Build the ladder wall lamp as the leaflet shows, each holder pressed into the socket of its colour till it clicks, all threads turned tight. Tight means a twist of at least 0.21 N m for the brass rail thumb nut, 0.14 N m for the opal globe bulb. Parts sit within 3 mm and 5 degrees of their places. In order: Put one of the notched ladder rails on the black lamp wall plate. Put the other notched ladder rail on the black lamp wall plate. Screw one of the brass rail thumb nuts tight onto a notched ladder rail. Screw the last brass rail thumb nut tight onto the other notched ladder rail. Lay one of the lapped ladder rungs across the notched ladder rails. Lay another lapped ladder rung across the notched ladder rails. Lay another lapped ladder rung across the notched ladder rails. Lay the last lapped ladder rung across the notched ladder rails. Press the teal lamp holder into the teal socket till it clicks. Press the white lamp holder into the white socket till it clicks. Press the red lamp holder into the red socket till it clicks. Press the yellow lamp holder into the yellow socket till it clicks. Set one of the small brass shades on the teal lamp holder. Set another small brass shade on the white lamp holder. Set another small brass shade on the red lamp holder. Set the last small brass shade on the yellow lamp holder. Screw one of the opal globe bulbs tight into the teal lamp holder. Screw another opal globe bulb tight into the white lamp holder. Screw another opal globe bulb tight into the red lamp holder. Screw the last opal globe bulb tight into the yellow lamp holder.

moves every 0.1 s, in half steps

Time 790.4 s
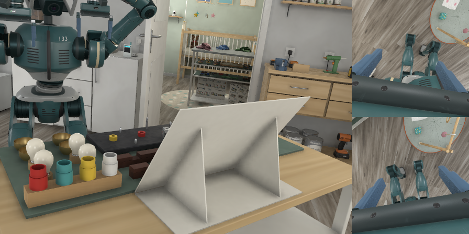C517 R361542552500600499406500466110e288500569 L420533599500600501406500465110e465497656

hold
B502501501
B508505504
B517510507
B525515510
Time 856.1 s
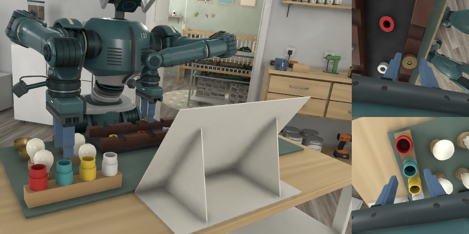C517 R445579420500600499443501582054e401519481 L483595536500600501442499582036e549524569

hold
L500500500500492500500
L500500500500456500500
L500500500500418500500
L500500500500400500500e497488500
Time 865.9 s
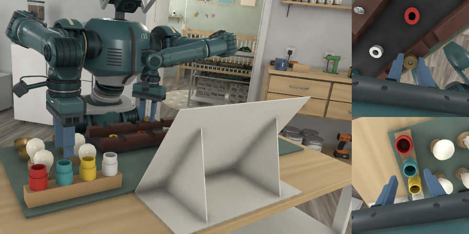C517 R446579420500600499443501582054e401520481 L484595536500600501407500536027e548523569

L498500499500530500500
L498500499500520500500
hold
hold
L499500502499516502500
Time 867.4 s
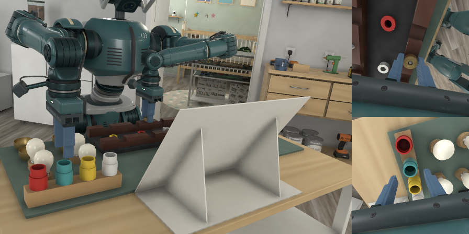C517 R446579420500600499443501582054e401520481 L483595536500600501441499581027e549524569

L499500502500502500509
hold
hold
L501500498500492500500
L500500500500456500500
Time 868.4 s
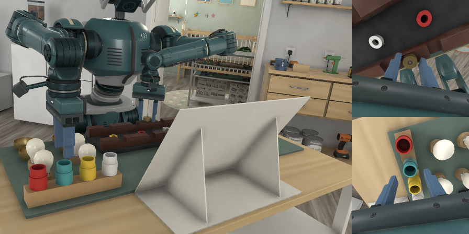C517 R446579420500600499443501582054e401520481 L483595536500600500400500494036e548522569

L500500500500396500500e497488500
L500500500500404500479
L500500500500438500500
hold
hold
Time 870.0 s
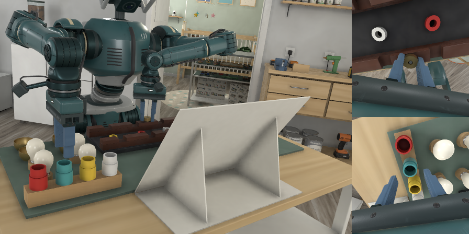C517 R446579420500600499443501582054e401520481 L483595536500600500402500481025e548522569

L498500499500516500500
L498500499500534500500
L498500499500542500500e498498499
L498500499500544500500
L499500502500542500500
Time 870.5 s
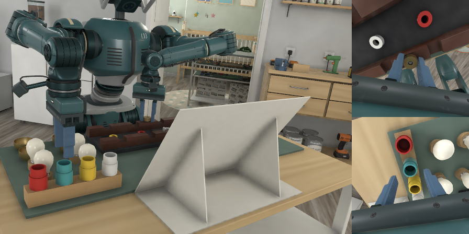C517 R446579420500600499443501582054e401520481 L484595536500600501400500508027e548522569

L499500502500538500500
L499500502500524500500
L498500499502510501500
hold
hold
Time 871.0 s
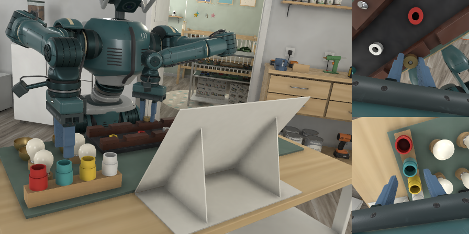C517 R446579420500600499443501582054e401520481 L484595536500600501403500526027e548523569

L498500499499516502500
L498500499499530502500
L497500500500534500500
L499500502500536500500
L499500502500536500500
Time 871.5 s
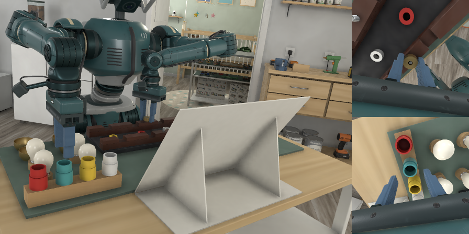C517 R446579420500600499443500582054e401520481 L484595536500600501413500548026e549523569

L497500500500536500500
L497500500500534500500
L497500500499534502500e502498501
L497500500502524501500
hold
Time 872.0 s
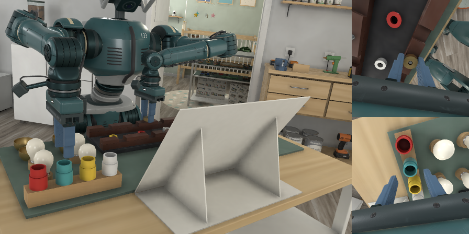C517 R446579420500600499443501582054e401519481 L484595536500600501429499571026e549524569

hold
L497500500499502502510
hold
hold
hold
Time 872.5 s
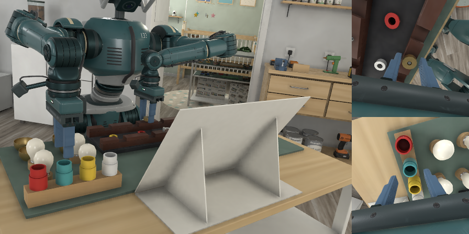C517 R445579420500600499443501582054e401519481 L483595536500600501430499572036e549524569

L502500501500492500500
L502500501500456500500
L501500498500418500500
L501500498500400500500e497490500
L500500500500404500479
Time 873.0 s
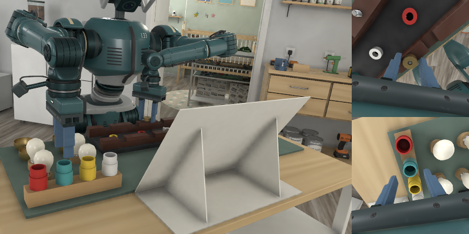C517 R446579420500600499443500582054e401519481 L483595536500600500404499528036e549523569

L499500502500438500500
hold
hold
L499500502502502501500
L499500502502512501500
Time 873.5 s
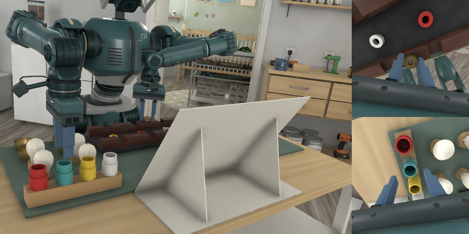C517 R446579420500600499443501582054e401519481 L483595536500600500400500501026e548522569

L499500502500524500500
L498500499500532500500
L498500499500534500500
L498500499500532500500
L498500499500528500500
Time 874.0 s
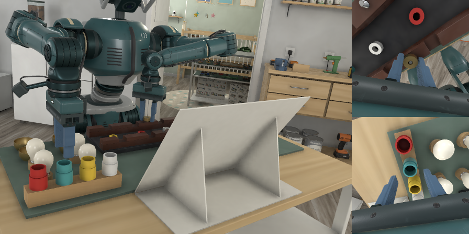C517 R446579420500600499443501582054e401519481 L484595536500600501403500526027e549523569

L498500499500518500500
hold
hold
L499500502500514500500
L499500502500526500500
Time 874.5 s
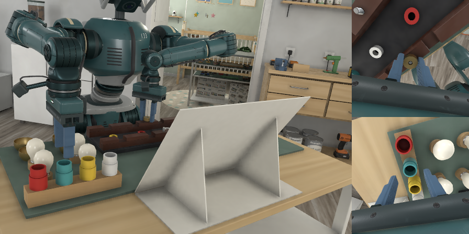C517 R446579420500600499443501582054e401519481 L484595536500600501407500537027e548523569

L497500500499530502500
L498500499499530502500
L497500500502530501500e498496499
L497500500502528501500
L497500500500518500500
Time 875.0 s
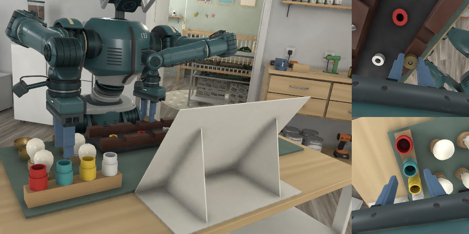C517 R446579420500600499443501582054e401519481 L484595536500600501420499560026e549523569

hold
hold
L497500500500502500515
hold
hold
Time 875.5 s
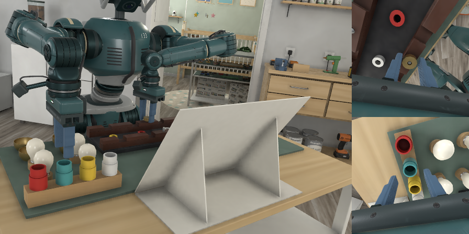C517 R445579420500600499443501582054e401519481 L483595536500600501422499562038e548523569

hold
L503496500
L503474500
L507450500500494500500
L530438497500470500500
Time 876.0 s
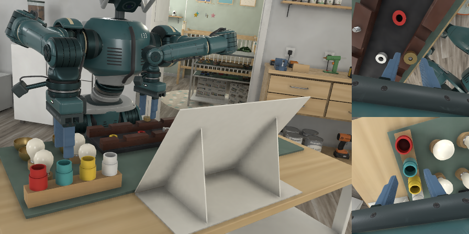C517 R446579420500600499443501582054e401519481 L484590536500600501421499561040e549520570

L553438494500446500500
L570456491500430500500
L575482492500426500500e533486550
L576498490500424500500e531490549
L576504490500424500500
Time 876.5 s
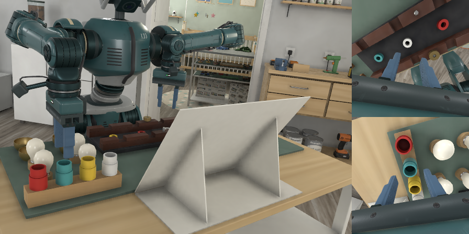C517 R446579420500600499443500582054e401520481 L502581533500600500400500503040e557515583

L576506490500424500500
L577508491500424500500
L577508491500424500500
L576508490501424498500e515500530
L576508490501422498500e512498528
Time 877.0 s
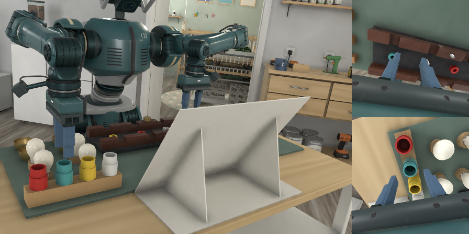C517 R446579420500600499443501582054e401519481 L523583531499600501423500436040e563516593

L574508489500424500500e510500524
L576508490500424500500
L576508490498424499500
L576508490500424497500
L577508491501424498500
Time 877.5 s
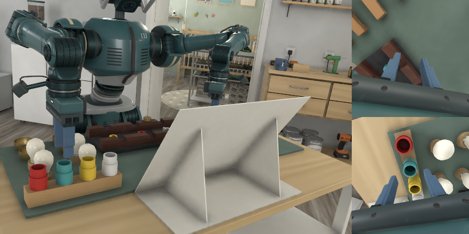C517 R446579420500600499443501582054e401520481 L543585528500600500485500401040e566517599

L576508490500424500500
L576508490500424500500e502504504
L577508491498424499500
L576506490498424499500
L576508490500422500500
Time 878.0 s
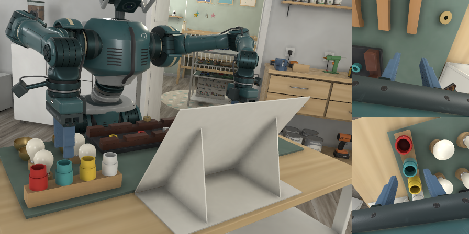C517 R445579420500600499443501582054e401520481 L564587526500600500555500416040e567519600

L574510489500424500500
L576514490501424498500e494506484
L575520492500426497500e493506478
L572534492498428499500
L562548493500436500500
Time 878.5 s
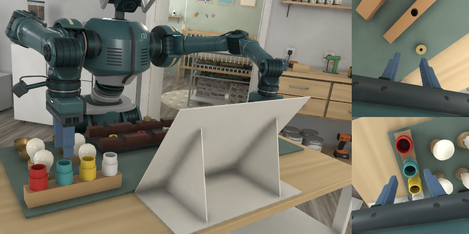C517 R445579420500600499443501582054e401520481 L585592523500600501596500473040e565523594

L539552493500462500500
L515546496500486497500
L503526500
hold
L500500500500500500500
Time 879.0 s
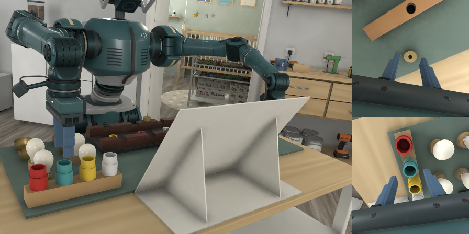C517 R446579420500600499443501582054e401520481 L590601523501600501600499490040e565528591

hold
hold
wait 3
L500500497
hold
hold
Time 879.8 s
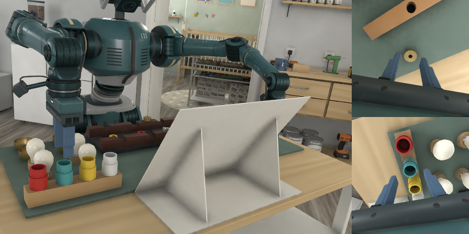C517 R446579420500600499443501582054e401520481 L590601522501600501600499490040e565529591

hold
L500512503
L500526503
L500530503
L500524500
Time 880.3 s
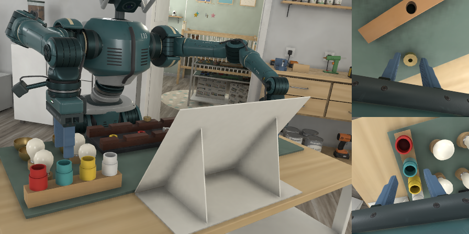C517 R446579420500600499443501582054e401520481 L590606523501600501600499490040e565531590

L500512500
hold
hold
L500500500500502500460
hold
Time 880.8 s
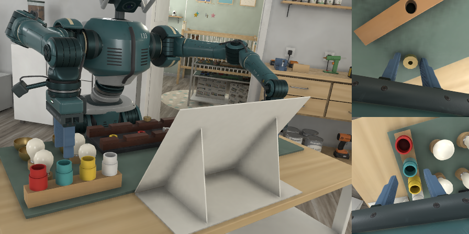C517 R446579420500600499443501582054e401520481 L590607523501600501599499490035e565531590

hold
hold
hold
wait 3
L488478499500490500500
L472456497500480500500
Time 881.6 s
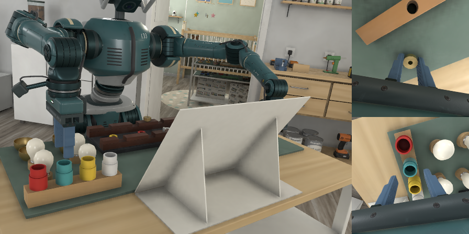C517 R446579420500600499443500582054e401520481 L589606523501600501600499493027e565530591

L446448493500462500500
L420454492500444500500
L405464491502434501500
L401472491500430503500
L398478488499428502500e486464485
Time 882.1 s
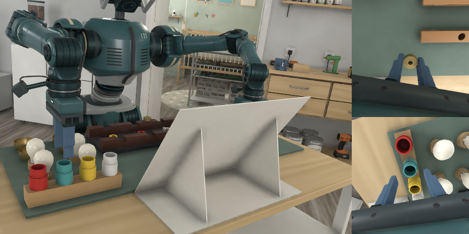C517 R446579420500600499443500582054e401520481 L568594521501600501591499542027e564520593

L400482488500430500500e481462479
L396482487502428501500
L398482488502428501500
L397482490500426500500
L397482490500426500500
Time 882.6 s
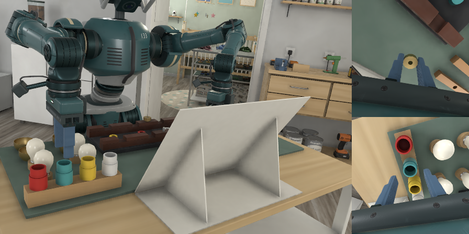C517 R446579420500600499443500582054e401519481 L540590517501600502545498589027e558511586

L398482488500426500500
L398482488500428500500
L398484488502428501500e447464460
L397486490500428503500
L402496489500430500500
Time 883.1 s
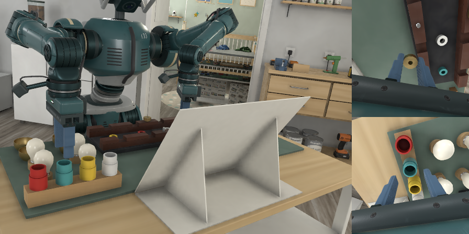C517 R446579420500600499443500582054e401520481 L512585514500600502478498598027e545502575

L414508490500438500500
L441524493500458500500
L476532495499482502500
L496522499
hold
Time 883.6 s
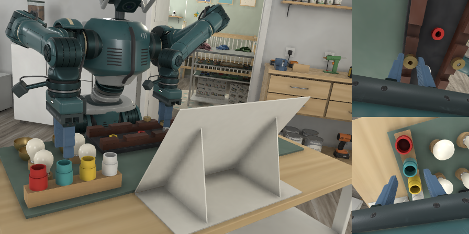C517 R446579420500600499443500582054e401520481 L499590513499600502449498586027e537501568

hold
L502502501
L502506501
L502510501
L500514500
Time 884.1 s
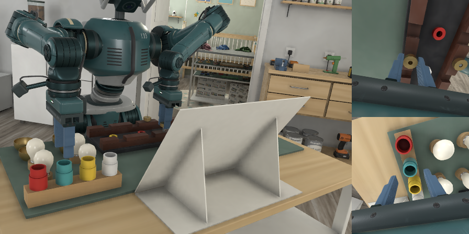C517 R446579420500600499443501582054e401520481 L500592513499600501449499586027e537502568

L500514500
L500514500
hold
L500504500501508498500
L500502500501548498500
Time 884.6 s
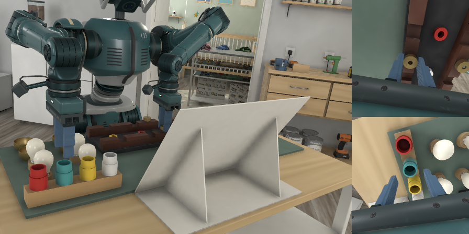C517 R446579420500600499443501582054e401520481 L500594513500600502455499589027e537503567

L500502500500592500500
L500502500500612500500
L500502500500618500500
L500502500502618501500
L500502500500616500500
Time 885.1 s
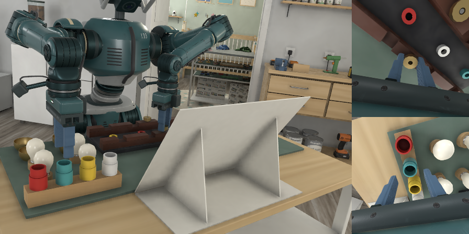C517 R446579420500600499443501582054e401520481 L499594513501600501555498584027e541509567

L500502500500618500500
L500502500501618498500e509514501
L500500500500620500500
L500500500500618500500
L500500500501614498500
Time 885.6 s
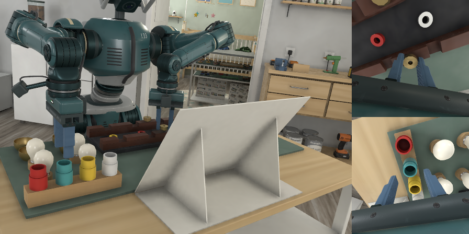C517 R446579420500600499443501582054e401520481 L499594513502600500599499489027e544515567

L500500500501616498500
L500502500500616500500
L500502500500618500500e506512502
L500502500500616500500
L500502500500616500500
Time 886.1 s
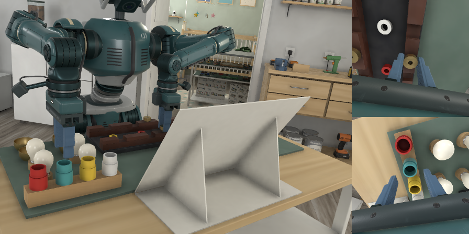C517 R445579420500600499443501582054e401520481 L499594513501600499537499407027e546519568

L500502500500618500500
L500502500500618500500
L500502500500618500500e503510500
L500502500500616500500
L500502500500614500500
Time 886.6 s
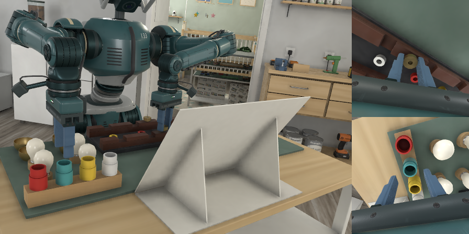C517 R446579420500600499443501582054e401519481 L499594513500600499434499425027e548523568

L500502500500614500500
L500502500500618500500
L500502500501616498500
L500502500501616498500e500502500
L500502500500610500500
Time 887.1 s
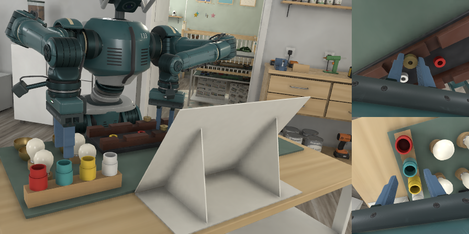C517 R446579420500600499443501582054e401520481 L499594513499600501403499523027e548526568

L500500500500570500500
hold
hold
L500500500500500500500
L500502500500500500510
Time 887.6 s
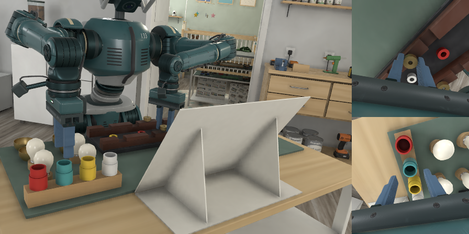C517 R446579420500600499443501582054e401520481 L499594513499600501409499542028e548526568

L500502500500500500509
L500500500
hold
L500500500500492500500
L500500500500454500500
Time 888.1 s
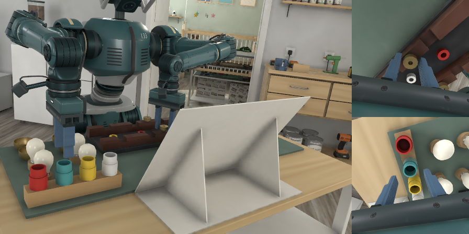C517 R446579420500600499443501582054e401520481 L499594513499600501407499536036e548526568

L500500500501412498500
L500500500501390498500
L500500500500388500500
L500500500498388499500e497484500
L500498500500388500500
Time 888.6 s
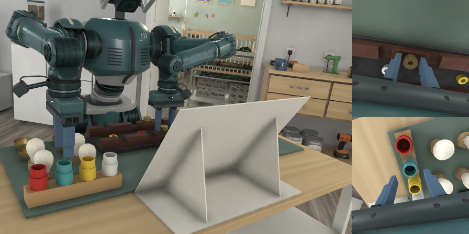C517 R446579420500600499443501582054e401519481 L499594513500600500420500440036e548524568

L500500500500388500500
L501500498500388500500
L500500500500386500500
L500500500500388500500e494486498
L500500500500388500500
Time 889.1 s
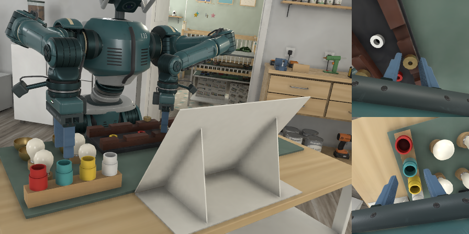C517 R446579420500600499443500582054e401520481 L499594513500600500513500401036e547521568

L500498500500390500500
L500500500500388500500
L500500500500386500500e491478499
L500500500500386500500
L500500500500388500500
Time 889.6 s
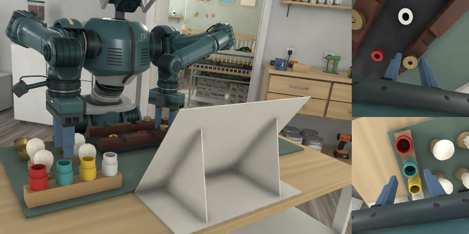C517 R445579420500600499443501582054e401519481 L499594513500600501593500463036e545517568

L500500500500388500500
L500500500500388500500
L500500500500388500500
L500500500501388498500
L499500502501388498500e485476497
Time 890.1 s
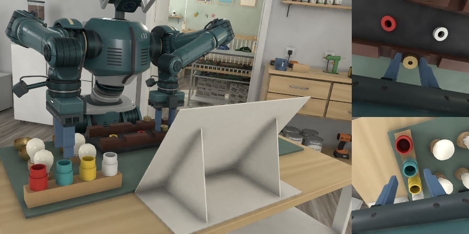C517 R446579420500600499443501582054e401520481 L499594513501600501578499563036e543513567

L500500500500386500500
L500500500500388500500
L500500500500390500500
L500500500500390500500
L500498500500396500479
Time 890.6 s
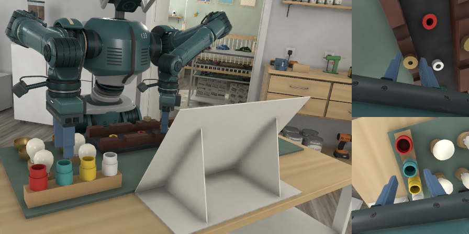C517 R446579420500600499443501582054e401519481 L500594513500600501485499599036e539507567

L500500500500434500500
L500500500
L500500500500496500500
L500500500500508500500
L500500500500548500500
